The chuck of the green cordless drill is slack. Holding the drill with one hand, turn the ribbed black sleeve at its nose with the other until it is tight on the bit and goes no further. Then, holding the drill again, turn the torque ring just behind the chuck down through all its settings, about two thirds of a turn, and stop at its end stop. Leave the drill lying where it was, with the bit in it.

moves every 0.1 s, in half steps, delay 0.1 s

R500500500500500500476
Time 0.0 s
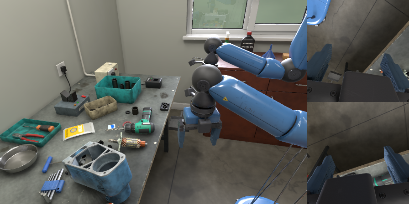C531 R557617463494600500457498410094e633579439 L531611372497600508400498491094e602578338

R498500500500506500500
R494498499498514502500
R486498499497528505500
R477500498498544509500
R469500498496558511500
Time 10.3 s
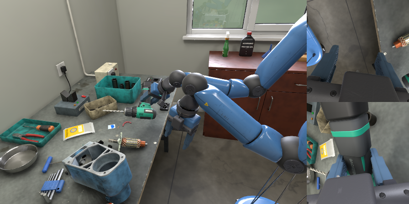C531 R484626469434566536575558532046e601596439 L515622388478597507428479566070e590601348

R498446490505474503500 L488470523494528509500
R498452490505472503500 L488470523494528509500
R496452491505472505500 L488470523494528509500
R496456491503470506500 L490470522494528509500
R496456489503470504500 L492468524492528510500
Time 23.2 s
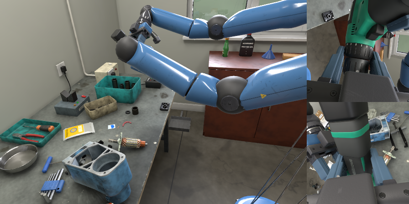C531 R475558452472549418424540550046e565541469 L496571445525554580544420540049e550563365

L504500499481504530500
L504500499480506532500
L504500499480506532500
L504500499481504530500
L504500499481504530500
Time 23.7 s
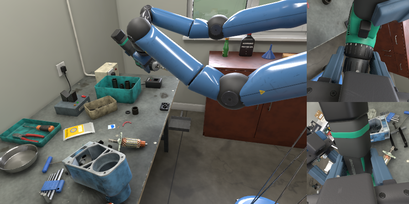C531 R475558452472549418424540550046e565541469 L495571445509574567567446551049e553563369

L504500499480506532500
L504498499480506532500
L504498499479506530500
L504500499479506530500
L504500499482506532500
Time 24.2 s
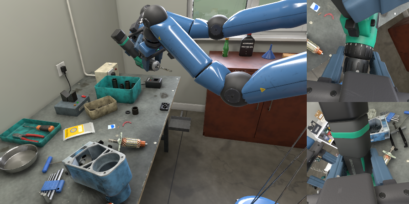C531 R475558452472549418424540550046e565541469 L495571445488585552581478555049e557564375

L504500499482504532500
L504498499481504530500
L504498499479506530500
L502498500480506532500
L502498502480506532500
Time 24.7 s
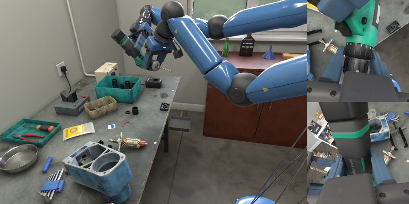C531 R475558452472550418424540550046e565541469 L495571444464586536584513552049e564568380

L504498501482506532500
L504498499482506532500
L504498499479506530500
L502498500479506530500
L502498502482506532500
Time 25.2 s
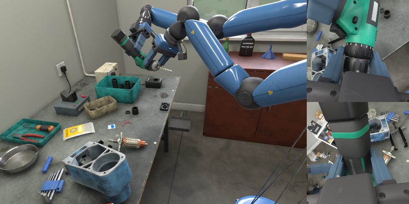C531 R475558452472550418424540550046e565541469 L494571444440577522577547543049e573573383

L502498502482506532500
L504496499479506530500
L504496499479506530500
L504498501482506532500
L504498501482506532500
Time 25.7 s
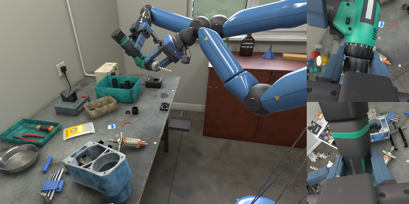C531 R475558452472549418424540551046e565541469 L494571444420559512560575528049e581580383

L502496502479506530500
L502496502479506530500
L502496502480506532500
L504496501479506530500
L504496501479506530500
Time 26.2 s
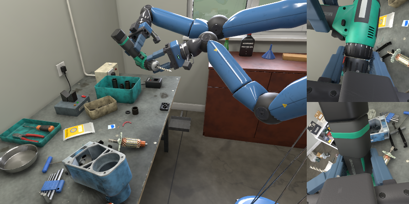C531 R475558452471549418424540551046e565541469 L494570444406534506535593510049e588586380

L502496502479508530500
L502496502479508530500
L504496499479506530500
L504496499479506530500
L502496502479504530500
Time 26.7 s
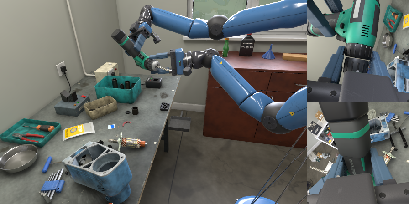C531 R475558452472549418424540550046e565541469 L494570444400506507506599490049e593591375

L502496502479504530500
L504496499479506530500
L504496499479506530500
L502496498479504530500
L502494500479504530500
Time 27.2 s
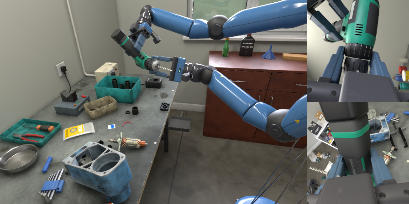C531 R475558452472549418424540550046e565542469 L494569444403479514475593472049e594594370

L502496500479504530500
L504494499480502532500
L504494499480502532500
L502494500479504530500
L502494500479504530500
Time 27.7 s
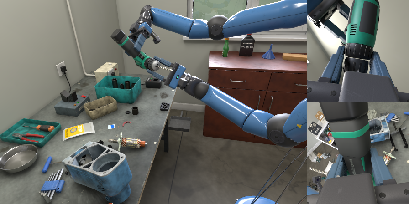C531 R475558452471549418424541550046e565542469 L494569444414454524448574457049e593596366

L504494499479502530500
L504496499483502528500
L504494499486502523500
L502494500492500514500
L502492500
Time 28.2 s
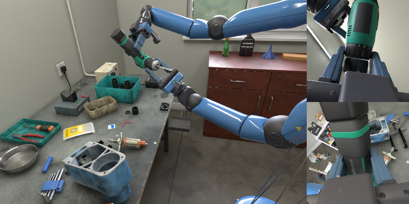C531 R475558452471549418424540551046e565542469 L494569445429440536431551449049e590595364

hold
hold
L502492500500500502516
hold
hold
hold
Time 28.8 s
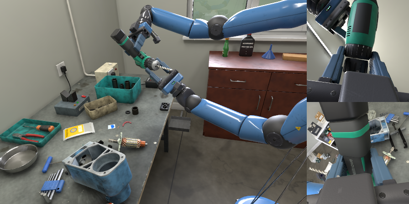C531 R475558452471549418424541551046e565542469 L494569445430439537430549448052e589595364

L504496497
hold
L511504494500500500506
L524514487
L535524481
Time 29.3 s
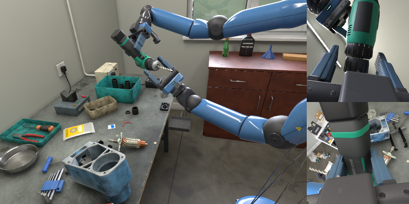C531 R475558452471549418424541551046e565542469 L495570444430438537430549448070e590595364

L541530478
L533528480501500494500
R504496499498504498500 L518520486502500479500
R504502501500508498500 L508512490502500469500
R507508503499512496500 L507510493502500465500
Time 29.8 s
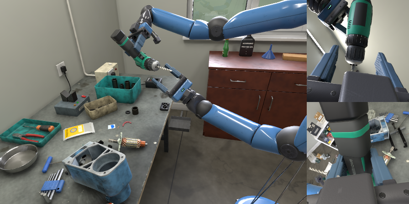C531 R475559452470549418425541552046e565543469 L502577440424446536435556449070e597600358

R507512505499516496500 L506510491502500465500
R507518507499520494500 L506512491502500465500
R507522507497524494500 L504512489502500465500
R507526507497528494500 L504510489502500465500
R507528507499530492500 L506512487502500465500
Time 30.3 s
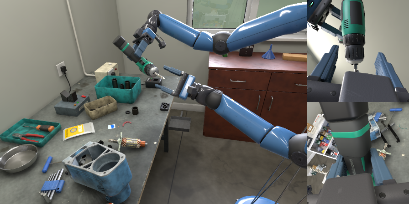C531 R476565453457551426438543566046e571557467 L503580437410473536458575450070e603603353

R508526509499530492500 L506512487502500465500
R507526507497528494500 L505514485502500465500
R507526507497528494500 L505514485501500463500
R508528509497530493500 L505512483499500464500
R510528508495530493500 L505512483500500465500
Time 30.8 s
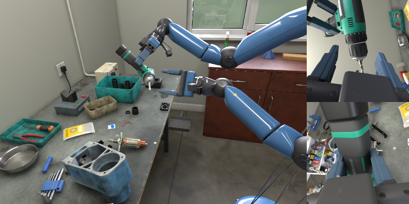C531 R477575456440554441463546581046e579573463 L504584434407504535485586451070e605604351

R509528506495528495500 L505512483502500465500
R508526509497528494500 L505510483502500465500
R508528509495530493500 L507510480502500465500
R510528508495530495500 L506510479502500465500
R509528506495528495500 L506510479502500465500
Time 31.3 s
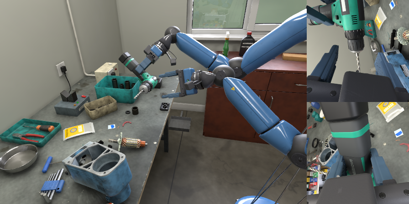C531 R478585459429557459491550586046e587583457 L505588429413534536514587452070e603603352

R507526507493528495500 L506508477502500465500
R508526509493530495500 L506506477502500467500
R510528508493530497500 L504506479501500471500
R509528506493528497500 L505504483500500478500
R510526508493528497500 L504502489501500484500
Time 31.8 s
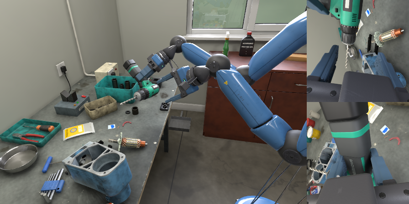C531 R479594461422559479518553583046e595590452 L505591423427557537539579453070e597601354

R510526508493528497500 L503500493
R509528506493530497500 L503498495500500498500
R509526506493530497500
R509526506491528498500
R510526508492528500500
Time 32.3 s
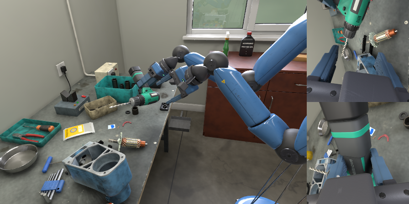C531 R481604464422562499543555572046e600594447 L506591422430562537543577453070e595601355

R509528506492528500500
R509528506492528500500
R509526506494528501500
R509528506494530501500
R509530506492530501500
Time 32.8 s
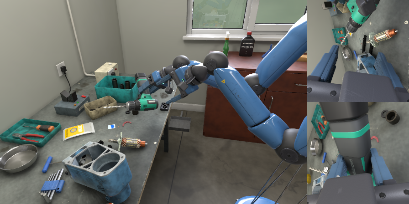C531 R482614467425564517561558554046e603596443 L506591422430561537543577453070e595601355

R509530506492528501500 L502498500
R509534506492526501500
R505536505492524501500
R505538505490522502500
R505540505488518500500
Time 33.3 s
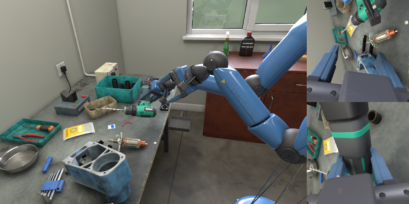C531 R483625469432566533574560532046e602597440 L506591422430561537543577453070e595600355

R505544503485514497500
R502544502480510493500
R500542500476506492500
R500544500472502491500
R500544498468500490500
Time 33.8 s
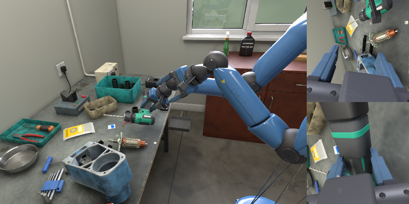C531 R483640470441576527581558513046e598594442 L506591422430561537543577453070e595600355

R500542498465500488500
R500540498467498488500
R500536498470498489500
R499530496474500493500
R500520498481502495500
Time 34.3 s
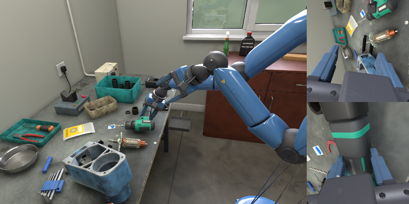C531 R482654470452588502588548498046e587585449 L506591422430561537543577453070e595600355

R500514498487500498500
R500506500492500500500
R502500500
hold
R502496498501500504500
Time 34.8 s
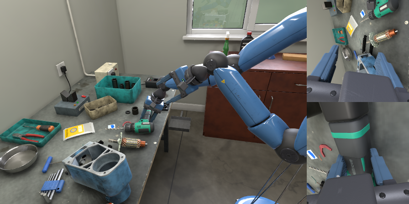C531 R482658470455589495589545494046e581578453 L506591422430561537543577453070e595600355

hold
hold
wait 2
L504496497
hold
hold
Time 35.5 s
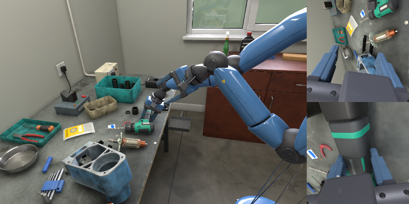C531 R482658470454589496589545494046e581579453 L506591422430561537543577453070e595600355

L502498498
hold
hold
R500500498502500502510 L502498498500500500524
R500500498502500502507
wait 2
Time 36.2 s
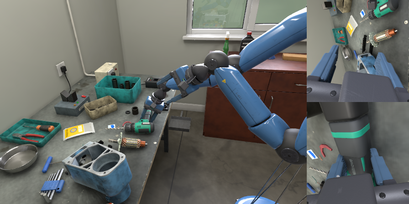C531 R482658470454589496589546494048e581578452 L506591422430561537543577453070e595600355

hold
hold
hold
hold
R502496502500500500503
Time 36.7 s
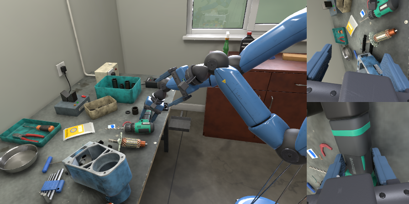C531 R481658470454589496589546494053e581579452 L506591422430561537543577453094e595600355

R502488502
R506476501
R514464501
R524454500499500504538
R530444496499500514500
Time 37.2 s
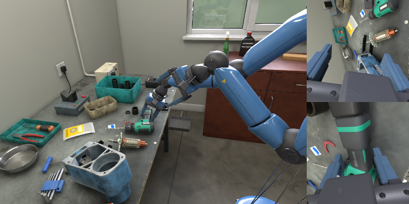C531 R484652470453588496588547494062e586583451 L506591422430561537543577453094e595600355

R535440491498500523500
R538440487497500529500
R541440482498500531500
R545440477497500529500
R539448479497498525500
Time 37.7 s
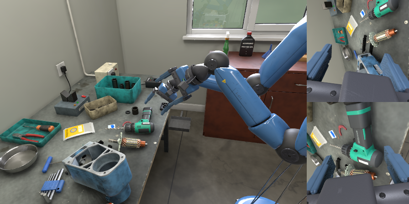C531 R494635467434575495575566493094e607598447 L506591422430561537543577453094e595600355

R528466485497498517500
R515482491500500510500
R505492495
hold
hold
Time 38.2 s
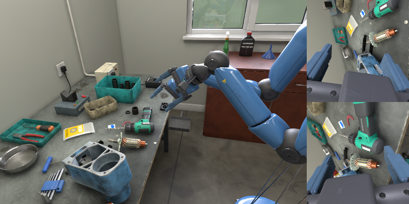C531 R500629464426567494567574493094e619603444 L506591422430561537543577453094e595600355

hold
hold
hold
R500500500 L500500502
hold
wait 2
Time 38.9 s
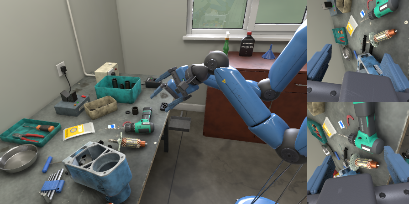C531 R500629464426567494567574493094e618603444 L506591422430561537543577453094e595600355

hold
hold
hold
hold
hold
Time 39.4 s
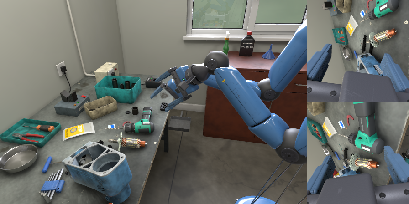C531 R500629464426567494567574493094e618603444 L506591422430561537543577453094e595600355

hold
